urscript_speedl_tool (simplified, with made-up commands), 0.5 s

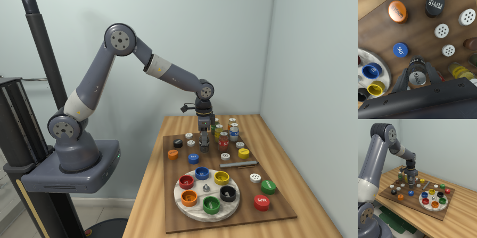R 83 457 746, 1 100 0, 10 0 100, 43. Base. Camera 556, -3 43 90, 100 6 0

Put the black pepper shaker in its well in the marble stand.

speedl(in_tool([-0.061, -0.220, -0.045, 0.00, 0.00, 0.00]), a=5)
rq_move(167)
set_base([0.000, 0.000, 0.000])
